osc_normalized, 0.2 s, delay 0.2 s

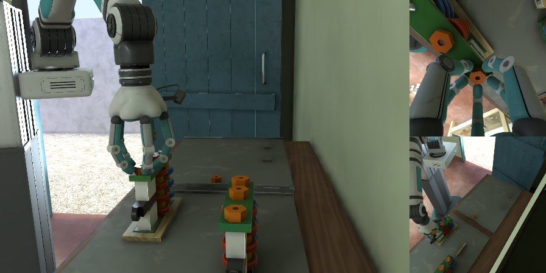R 265 -637 155, 0 0 -100, -45 -89 0, 34, tips 0 -26 146, 24 -7 146, 15 20 146, -15 20 146, -24 -8 146. Base. Camera 213 -1340 358, 24 95 -22, 97 -25 -3

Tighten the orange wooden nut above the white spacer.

[0.000, -0.002, -0.001, 0.000, 0.000, 0.623, 0.57, 0.000, 0.000, 0.000, 0.000, 0.000, 0.000, 0.000, 0.000, 0.000, 0.000, 0.000, 0.000, 0.000, 0.000, 0.000, 0.000, 0.000, 0.000]
